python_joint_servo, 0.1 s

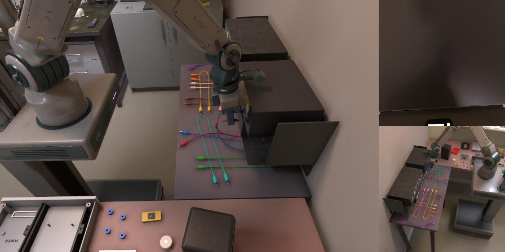R joints 29 41 36 110 -44 33 -146, 575 -14 933, 16 0 -99, 2 -100 0, 11. Torso joints 581. Base. Camera 476 -540 1427, -4 71 -70, 100 1 -4
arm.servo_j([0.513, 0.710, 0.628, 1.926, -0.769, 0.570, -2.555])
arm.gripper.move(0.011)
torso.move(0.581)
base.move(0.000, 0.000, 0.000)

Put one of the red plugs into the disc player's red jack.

arm.servo_j([0.509, 0.723, 0.631, 1.900, -0.766, 0.584, -2.562])
arm.gripper.move(0.000)
